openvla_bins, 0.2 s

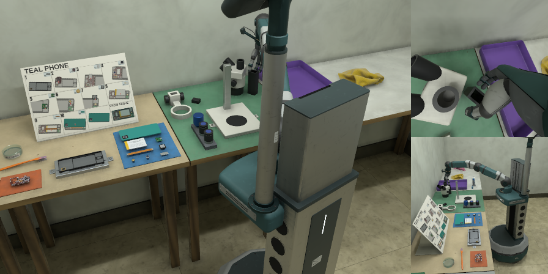R 224 -315 1939, -35 92 20, 50 0 87, 60, tips 15 10 124, 21 84 125, 4 84 125. Base. Camera 947, -2 -83 -56

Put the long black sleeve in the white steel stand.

128 138 135 128 128 128 158 128 128 128 128 128 128 128 128 128 128 128 128
